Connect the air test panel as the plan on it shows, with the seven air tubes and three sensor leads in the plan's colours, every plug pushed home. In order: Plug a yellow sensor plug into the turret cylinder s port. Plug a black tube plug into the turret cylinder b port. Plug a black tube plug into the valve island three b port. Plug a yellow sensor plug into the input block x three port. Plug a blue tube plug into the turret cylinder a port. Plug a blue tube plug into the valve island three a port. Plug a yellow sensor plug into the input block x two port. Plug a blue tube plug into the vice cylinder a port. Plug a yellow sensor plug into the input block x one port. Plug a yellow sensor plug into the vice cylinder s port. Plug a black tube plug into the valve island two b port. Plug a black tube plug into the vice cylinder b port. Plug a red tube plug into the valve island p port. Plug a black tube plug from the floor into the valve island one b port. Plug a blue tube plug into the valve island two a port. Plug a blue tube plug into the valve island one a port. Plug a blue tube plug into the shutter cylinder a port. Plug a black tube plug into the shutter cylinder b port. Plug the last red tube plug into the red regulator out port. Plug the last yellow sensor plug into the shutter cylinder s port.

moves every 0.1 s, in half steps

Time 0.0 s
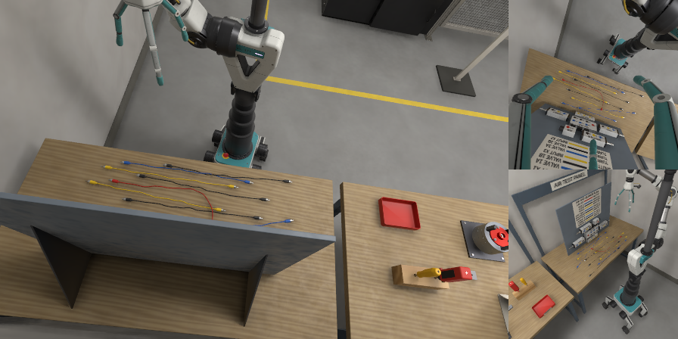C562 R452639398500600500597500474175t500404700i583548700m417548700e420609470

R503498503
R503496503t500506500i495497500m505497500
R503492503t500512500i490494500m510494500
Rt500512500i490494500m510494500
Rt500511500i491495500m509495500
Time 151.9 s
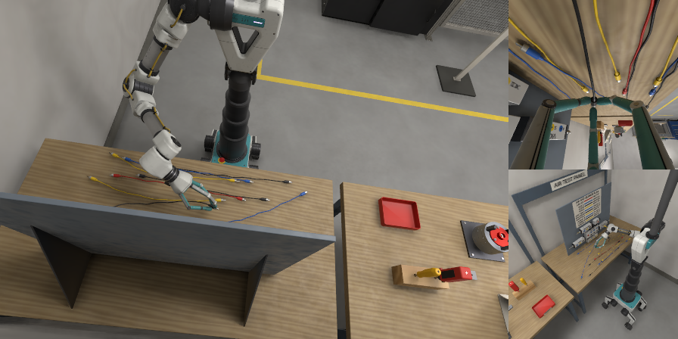C562 R492770341567568472563466570013t500490699i509508698m486508699e414731449

R468446497499544498500
R462456496499544498500e504516545
R455468496501546498500
R451474495502546499500
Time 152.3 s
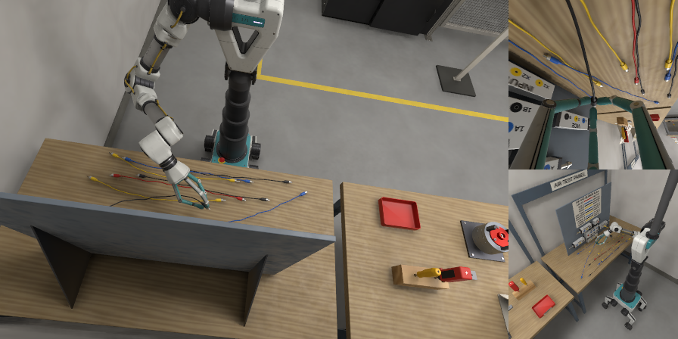C562 R485761339558568455579466551013t500490699i509508698m486508699e414733456

R449480496500544500500
R448480494500544500500
R449482496500544500500
R448482494500546500500
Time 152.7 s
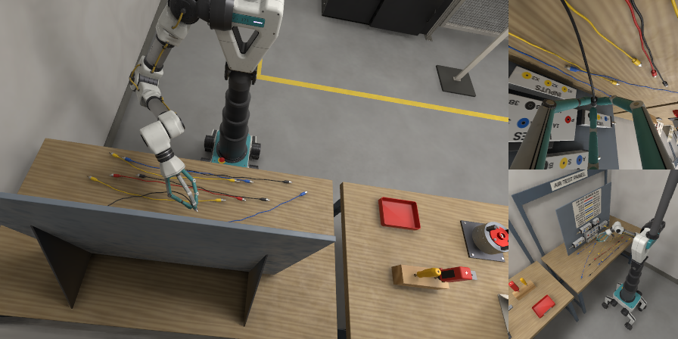C562 R474758336543568441590465524013t500490699i509508698m486508699e417737462

R450482493500546500500
R450482493500546500500e544526517
R450482491500544500500e546524510
R452482491500544500500
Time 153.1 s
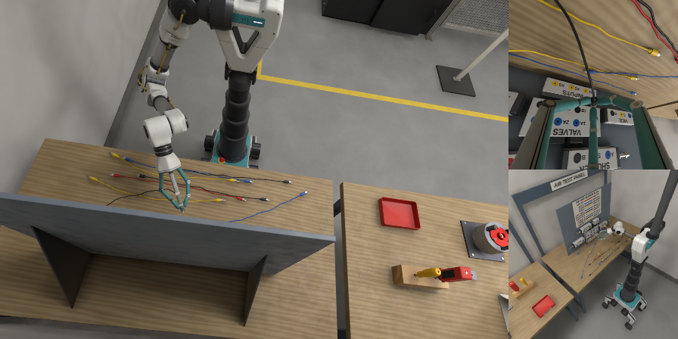C562 R463755334526568432593464500013t500490699i509508698m486508699e424741465

R451488483500542500500
R455494473500542500500
R456500463500540500500
R460506453500538500500
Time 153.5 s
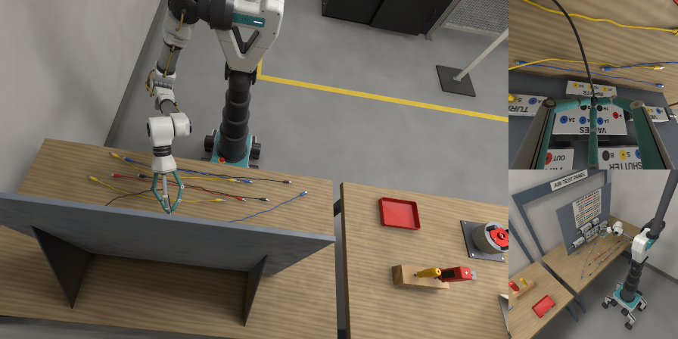C562 R454754330509568428590464477013t500490699i509508698m486508699e432744463

R464510446500534500500
R469514442500530500500
R478512452500522500500
R486510466498514501500
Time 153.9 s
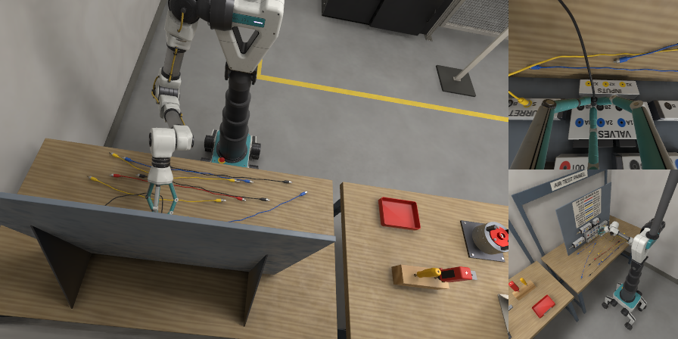C562 R447756320496569427584463460013t500490699i509508698m486508699e439744455

R493504481498508501500
hold
hold
hold
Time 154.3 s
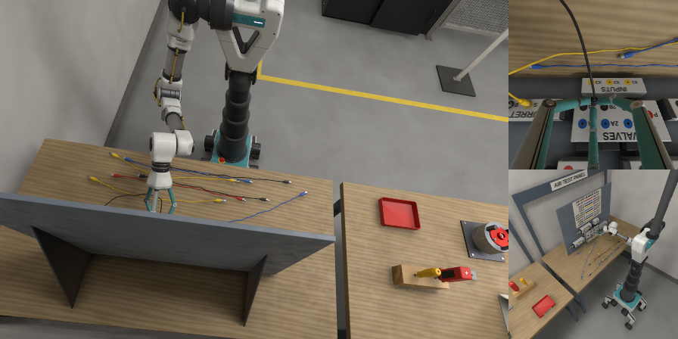C562 R445757318493568427583463458013t500490699i509508698m486508699e440744453

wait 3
R486498494504498501500
R469500486506498500500
R459500479508496500500
R462502477
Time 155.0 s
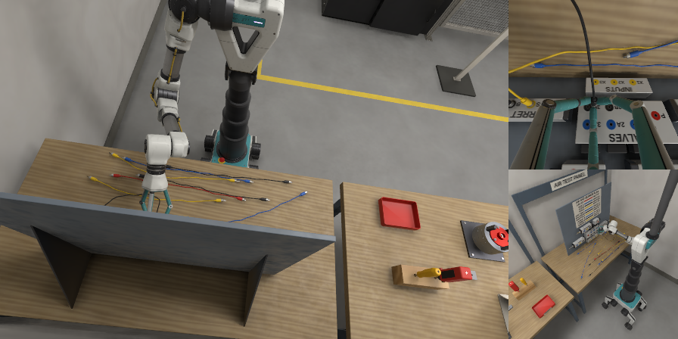C562 R442758316494570429583464458013t500490699i509508698m486508699e437743450

R477498477504498499500
R490498480
R499496484
R501496487e504496486
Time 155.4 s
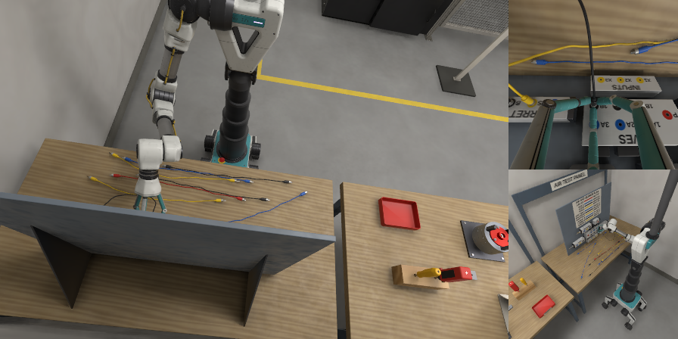C562 R438758312495572430583465458013t500490699i509508698m486508699e435741446

R501496489e505498488
R501496489
R502496491
hold
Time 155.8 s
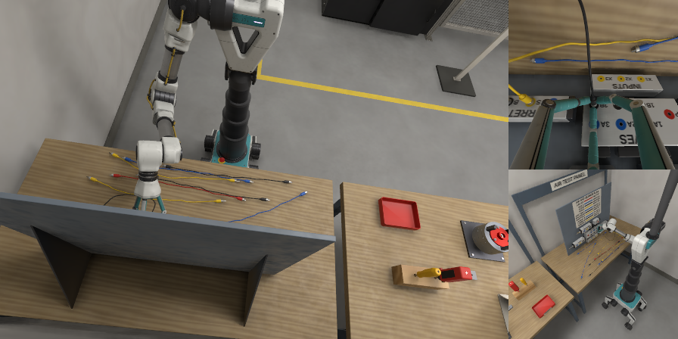C562 R438758310495572431583465458013t500489700i510506698m486508699e436741445

hold
hold
hold
hold
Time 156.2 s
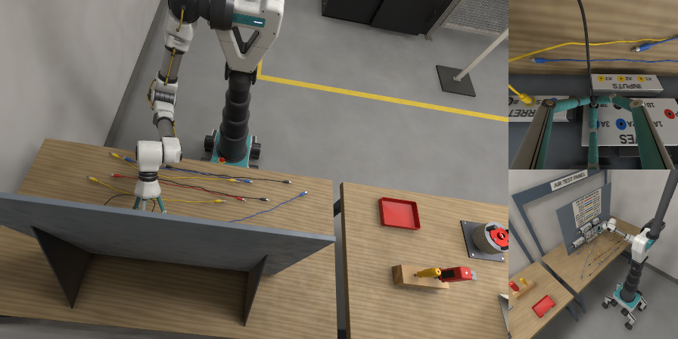C562 R438758310495572431583465457013t500488700i510506698m486508699e436741444

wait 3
Rt500505498i495495498
Rt500501500i500500501
Rt500499500i501500500m499501500
Rt500499500i501500500m498501500
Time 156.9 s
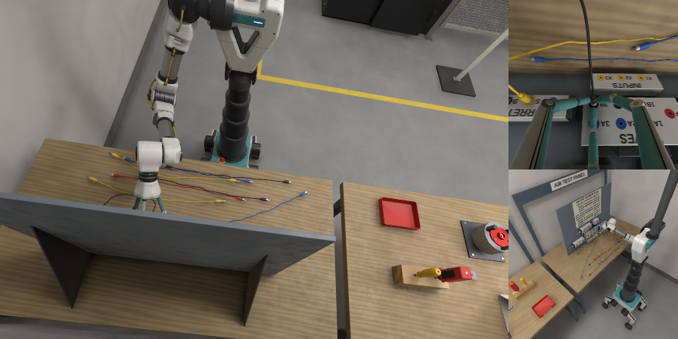C562 R438758310495572431583465458015t500487700i511507699m486508699e436740444

Rt500498500i501500499m497502500
Rt500497500i502501500m496502501
Rt500496500i503502500m494504501
Ri502501500m493504501
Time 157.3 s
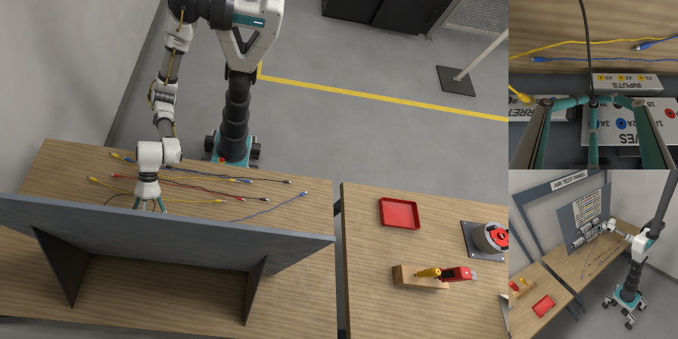C562 R438758310495572430583465458020t500483700i514508698m486508699e436741444

Rt500499500i500500499m492504501
Ri499499500m492505502
R502498501496500501500m491505502
R501500504490500501500
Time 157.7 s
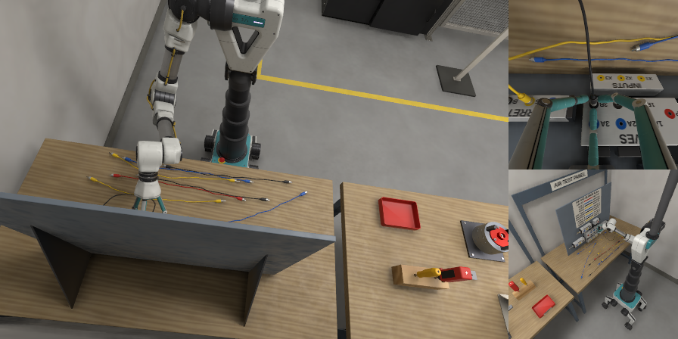C562 R438758310495571430583465458022t500482700i514508698m485509698e436741445

R502504508482500501500m490505502
R501506512471500502500m491505502
R502510516464502504500m492505502
R504514520457502504500
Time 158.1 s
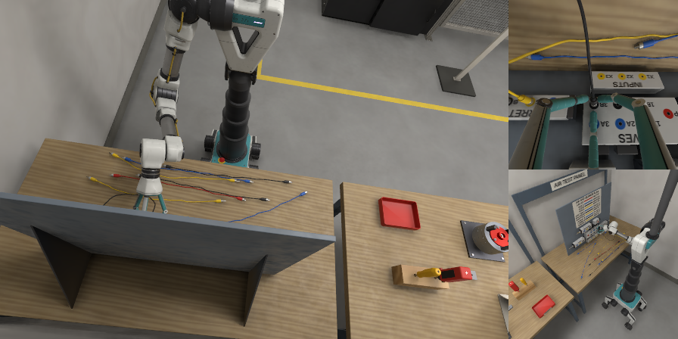C562 R438759311494561421584460463027t500482700i514508698m478514700e438744454

R506514521455502504500m497501501
R506516521455502504500m504497500
R505514519458502506500t500498499i501501500m507495499
R505514517464502504500i502501501m507496499
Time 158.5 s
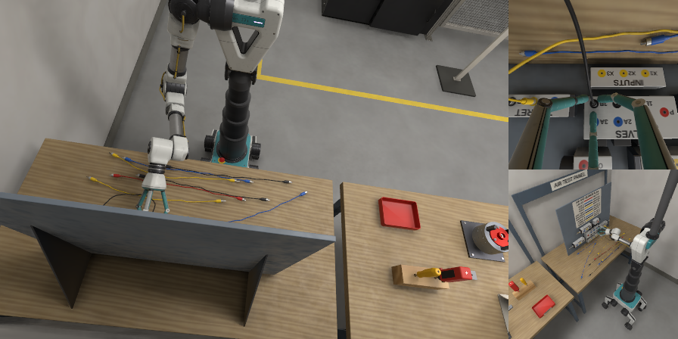C562 R438760313492539408584454473026t500482700i514508698m479512700e446749469

R504510513472502504500t500499500i502501501
R503506512478502502500
R504504507
hold
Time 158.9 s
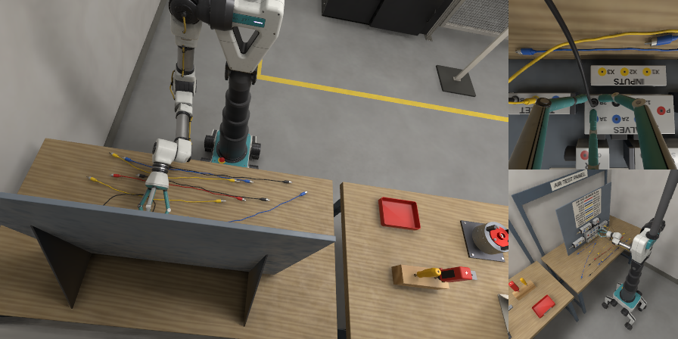C562 R438761314491526404585451479026t500481700i516509699m482510700e455750474

Ri501501500
R501496502498500501500
hold
hold
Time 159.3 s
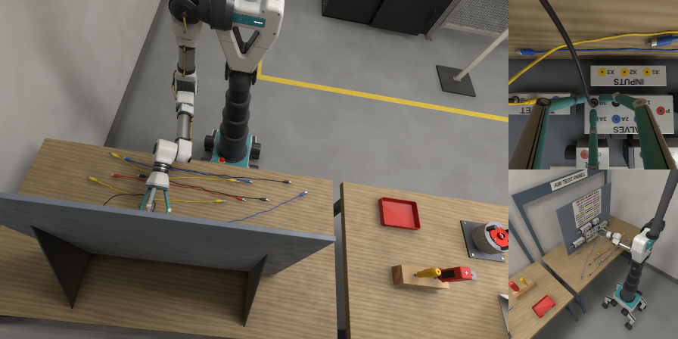C562 R438761315491525404585451479026t500481700i517510699m482510700e456750474

Rt500511500i490494501m510494500
Rt500514498i483490494m517490494
Rt500515497i483490493m517490493
R502498501t500515495i487492493m517490492
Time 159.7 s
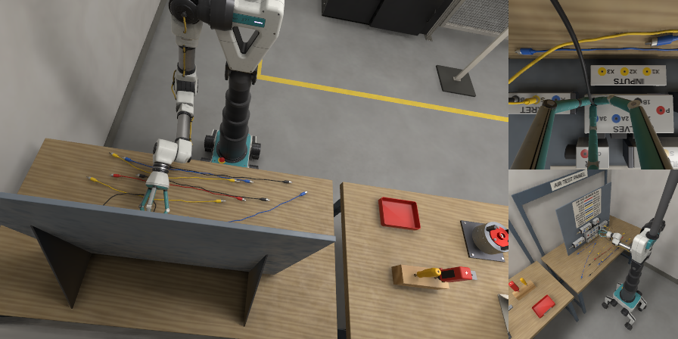C562 R438761315491524403585451479005t500491699i507504698m491505698e456750474

Rt500518494i483490492m517491492
Rt500516494m517491492
hold
Ri483488492
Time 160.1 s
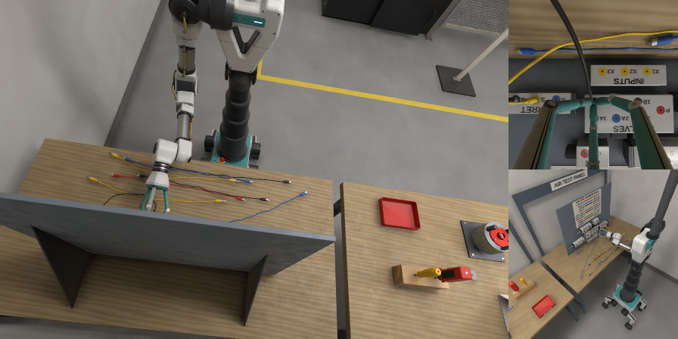C562 R438761315490524403585451480003t500493699i507505698m493505697e456750474

hold
hold
R502494499
R504488499
R502488493
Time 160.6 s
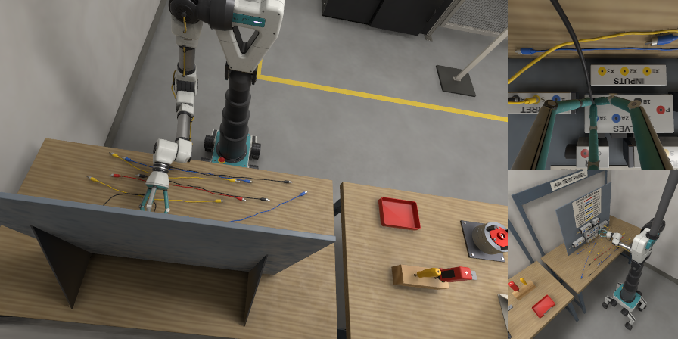C562 R438761315490524403585451479003t500493699i507505698m493505697e456750474

R503490489
R501492483
R500494479
R499494475
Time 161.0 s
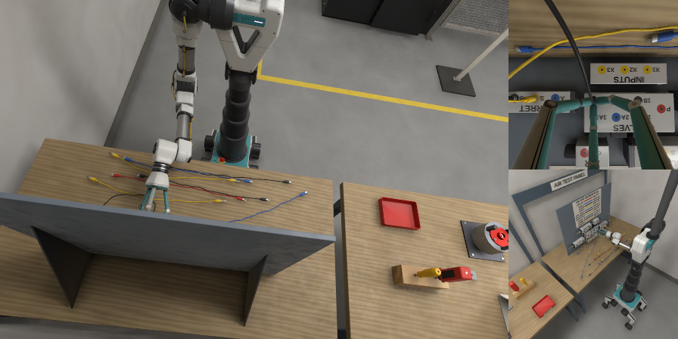C562 R438760314490525404585451479002t500493699i508505698m494504696e456750473

R499496473
hold
hold
hold
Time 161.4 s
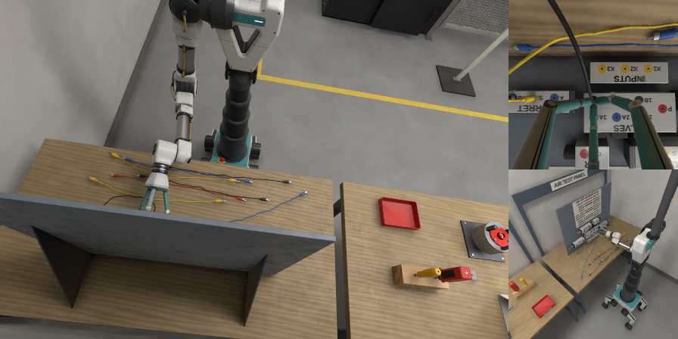C562 R438759313491525404585451479002t500494698i508505697m494504696e455750472

hold
R501498487
R501498496
R502498501
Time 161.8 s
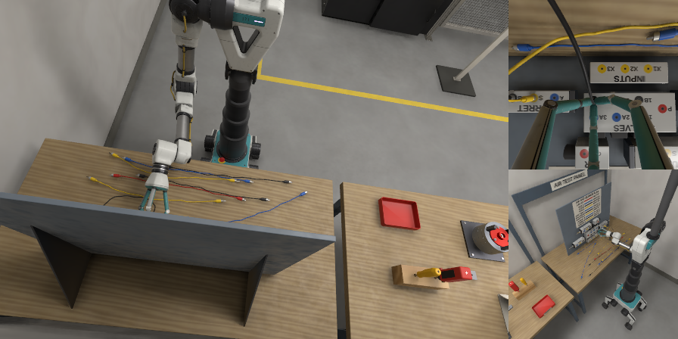C562 R438759313491525404585451479002t500494698i508505697m494504696e455750472

R502498506
R502498506
R504498505
hold
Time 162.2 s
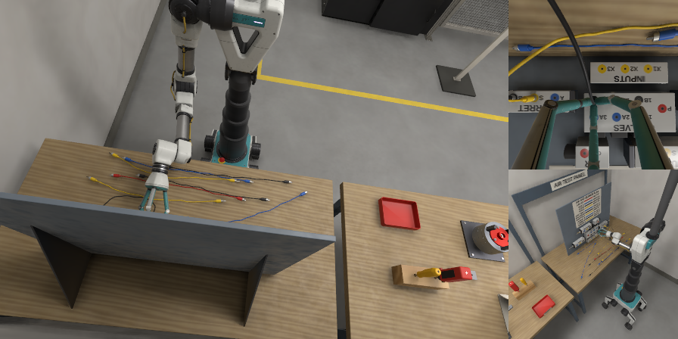C562 R438759313491524403585451479002t500494698i508505698m494504696e456750473

hold
Rt500487501i508503502m490505504
R502496506t500483501i512505502m486507504
R503482512t500482501i513506502m485508505
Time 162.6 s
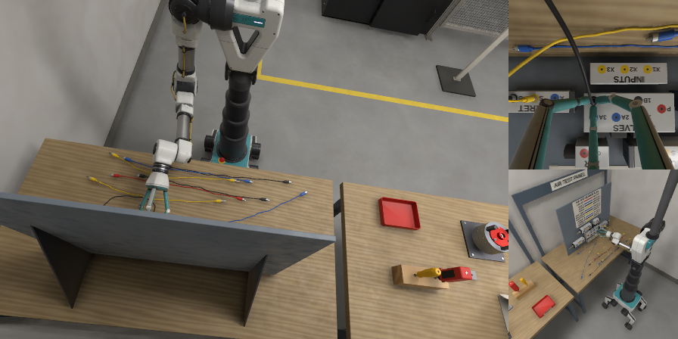C562 R438760314490524403585451479019t500483699i513507699m487508699e456750473

R502464516502500499500t500496501i505503501m494503502
R503446524512500499500t500503500i499500500m501499500
R504436530524500497500t500505500m504498499
R505438532537500498500e414482475
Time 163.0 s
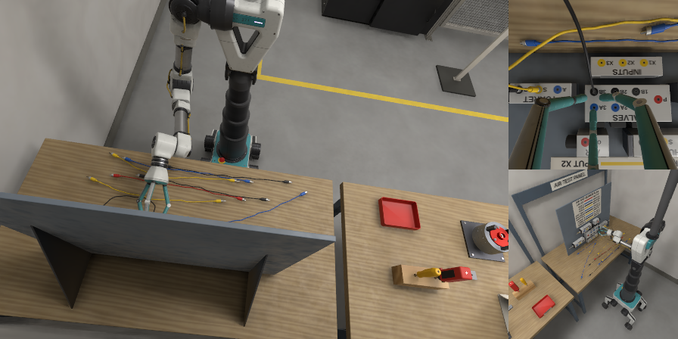C562 R438753317490530405584452476027t500480700i518510700m482510700e449749475

R509446531543496496500i499499500e415478458
R515456531541488499500e413474450
R521464531537480500500e408468455
R530478531530470502500e407464474
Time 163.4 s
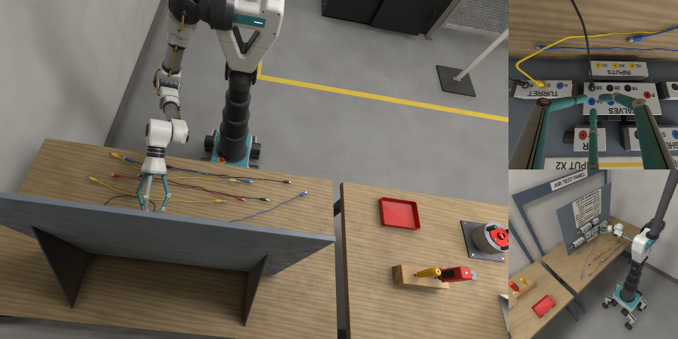C562 R440746323495551414585457470025t500481700i517509700m484510700e435746468

R535490529521462500500e409462493
R539500528513456501500e413462508
R541506526507454502500
R540506524504454501500
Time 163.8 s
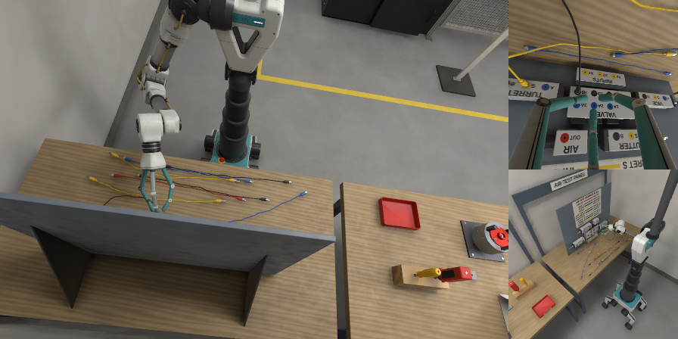C562 R448746328514559421591461487025t500481700i517509700m484510700e421740467

R540508522504454501500
R540506522502454501500
R540508522502454501500
R541508521503454503500
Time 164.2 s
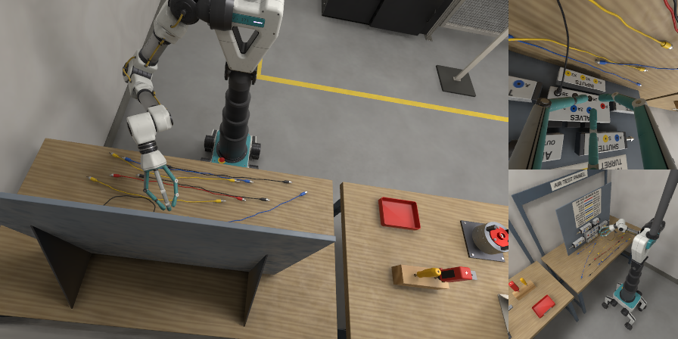C562 R456748332534561429592462511025t500481700i517509700m484510700e408732468

R541508521503452503500
R541508520503452503500e450452477
R541508520502454501500e459458472
R543508519502454501500
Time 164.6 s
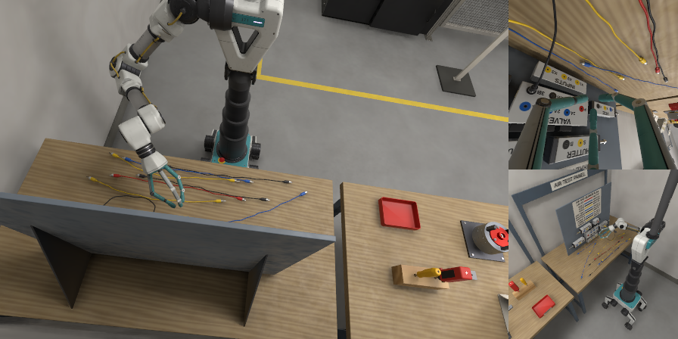C562 R464751336551563441586463535025t500481700i517509700m484510700e400724464

R543508521503454503500
R543508519501454504500
R543508519501454504500
R543510519501454504500
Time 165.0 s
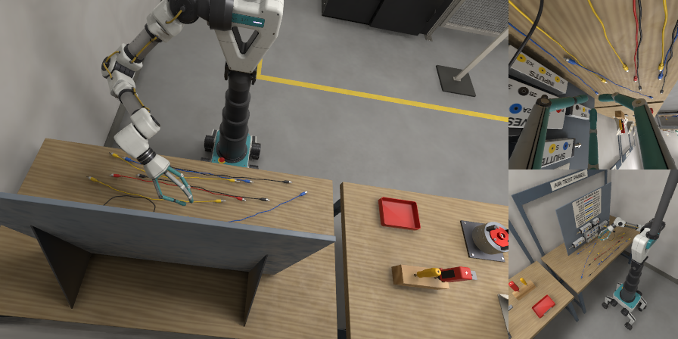C562 R472753340564564458574464557025t500481700i517509700m484510700e396719457

R545508518501454504500
R547508518501454504500
R547510518501454504500
R550518521501454504500
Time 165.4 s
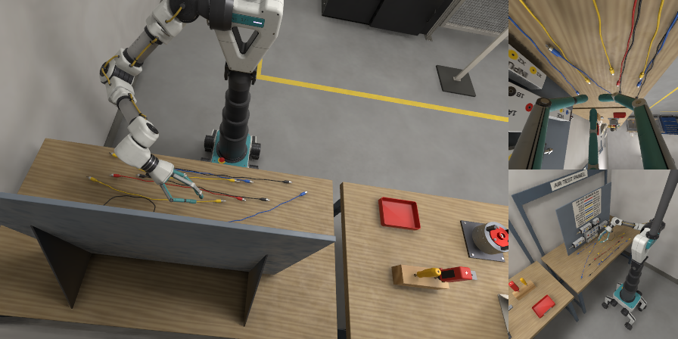C562 R480755344571566477557465575025t500481700i517509700m484510700e398717448

R552528523499454504500
R559550525499458504500
R562572528499462504500
R558582527499472502500
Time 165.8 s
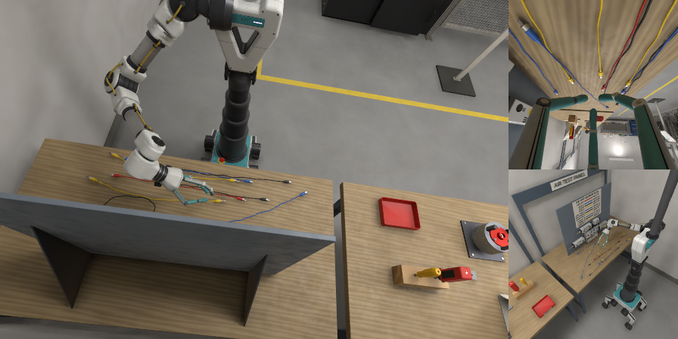C562 R489763349574568495536467587025t500481700i517509700m484510700e404719439

R546580522
R530562517501494502500
R518542512501498502500
R512522505
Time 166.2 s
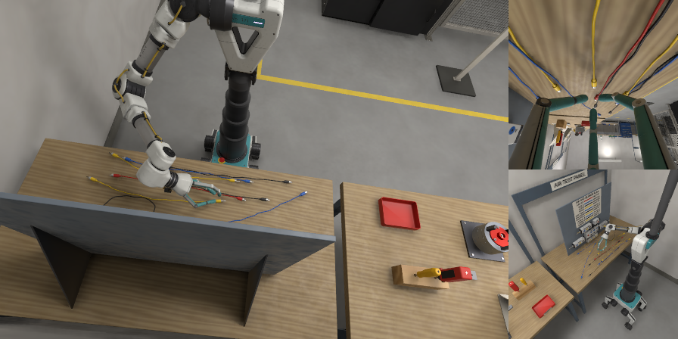C562 R495775353573568501530467589025t500481700i517509700m484510700e409723439

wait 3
R501498502
hold
hold
R507512502t500502500i497499499m503498499
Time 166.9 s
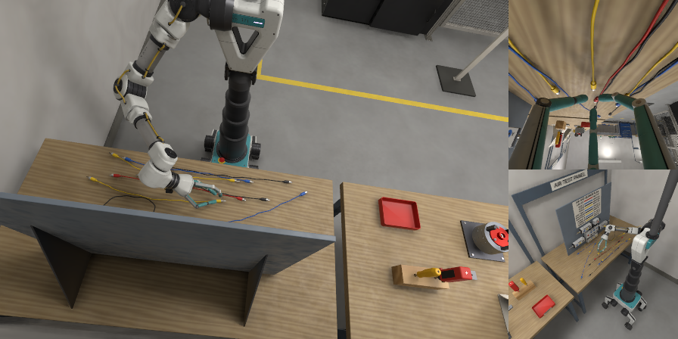C562 R496776353573568501530467589025t500481700i517509700m484510700e410724439

R513528502t500508497i489494496m511494496
R517544501t500502499i497499499m503498499
R517550501t500506498i492495497m508495497
R513546501t500497502i504503502m495502502
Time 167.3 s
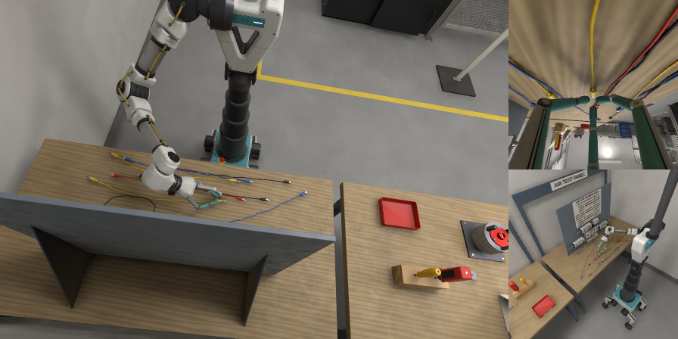C562 R497781353573568501530467589012t500486698i510506698m490506698e412726439

R509534502
R504518501
R503508503
Rm500501500
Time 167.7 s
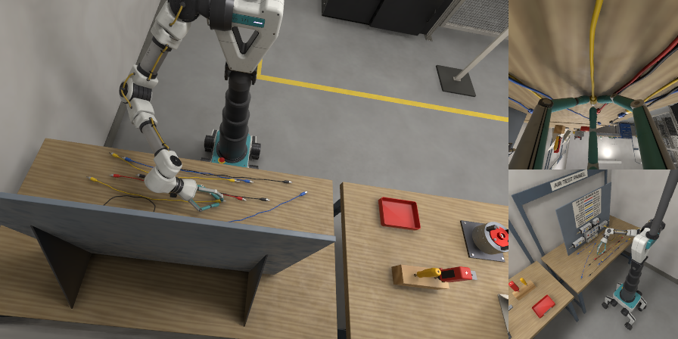C562 R498787353573568500530467590017t500485699i512508699m486507699e414727438

hold
Ri502499501
Rt500498501
Ri503499501
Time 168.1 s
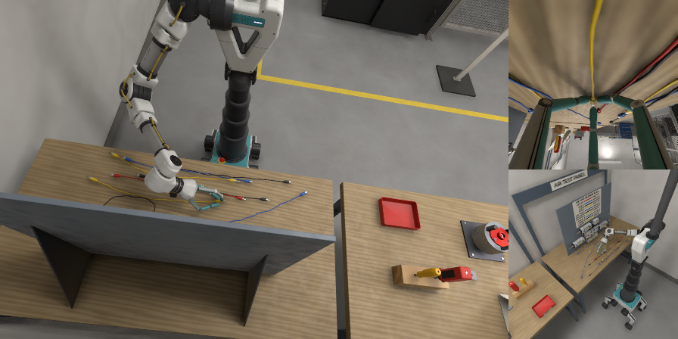C562 R498787353573568500530467590017t500485699i512508699m487508699e414727439

Rt500497501
hold
Ri504499501
hold
Rt500497501
Rt500514497i483489493
hold
Rt500511498i486491494
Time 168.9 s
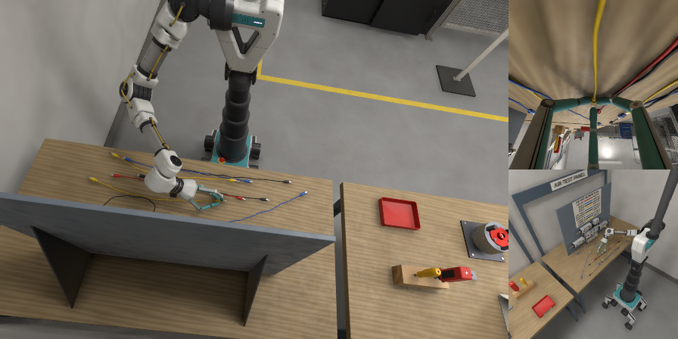C562 R498787353573568500530467590012t500490699i507509698m487508699e414727439

Rt500507499i492486495
Ri496485496
Ri497485496
Rt500508497
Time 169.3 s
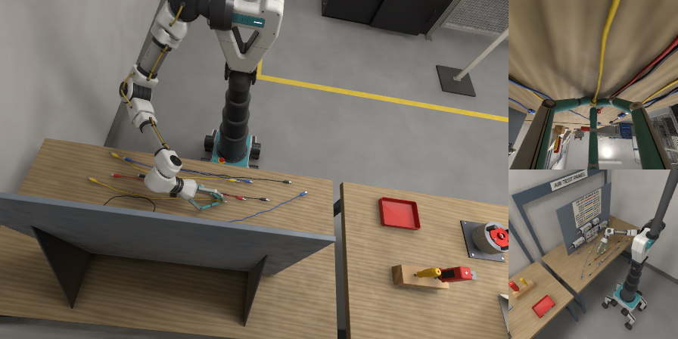C562 R498787353573568500530467590012t500489700i506509698m487508699e414727439

Ri496487496
Rt500509497
hold
hold
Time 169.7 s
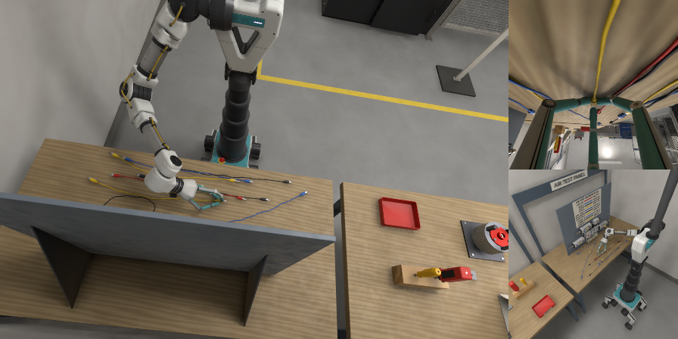C562 R498787353573568500530467590012t500490699i508509698m487508699e414727439

hold
hold
R503498503
R503492503500500500500
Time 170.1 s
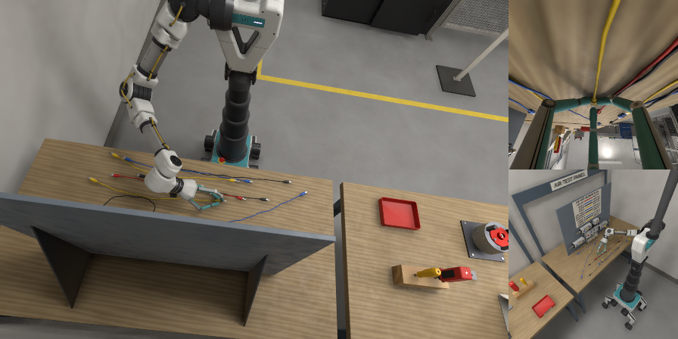C562 R498787353573568500530467590012t500490699i508509698m487508699e414727439

R502476501500502500500
R499456498500508500500
R492436494500520500500
R487424491500532500500
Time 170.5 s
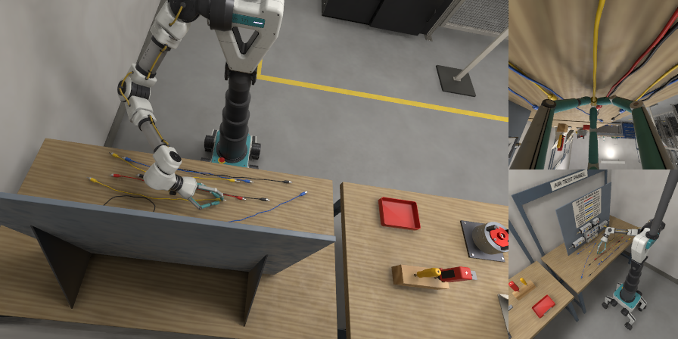C562 R498781352573568497534467588013t500489699i508508698m487508699e412726440

R482416487500540500500
R479414483502544499500
R473416479501546498500
R468420474501548498500e479496537
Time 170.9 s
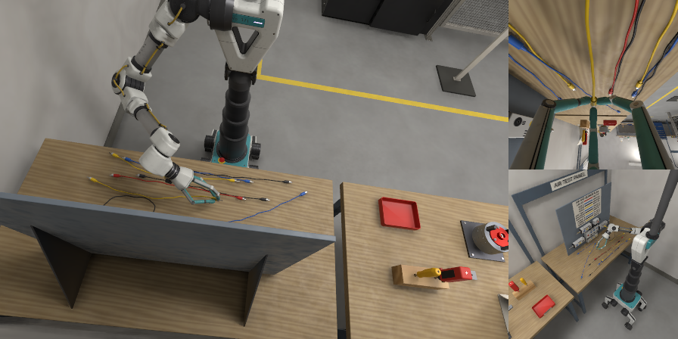C562 R494767348570568479555467576013t500489699i509508698m487508699e406724447

R458426470499546498500e484498532
R451434466500546500500
R447448467502546499500
R446460472502548499500
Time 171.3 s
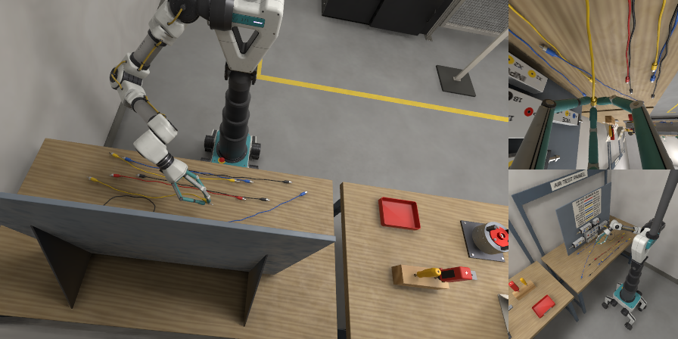C562 R485756341562568461574466558013t500489699i509508698m487508699e404724451

R448474479500548500500
R452484485500546500500
R456494490499546498500
R457500494499546498500e530534541
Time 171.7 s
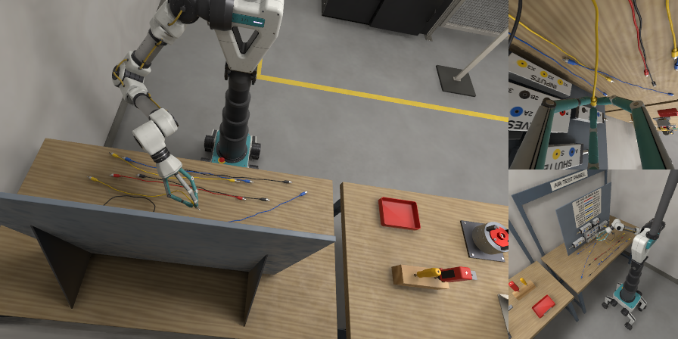C562 R475753336549568446587465535013t500489699i509508698m487508699e404727457

R459502495500546500500e538538539
R460504497500548500500
R462506496500548500500
R461508494500548500500
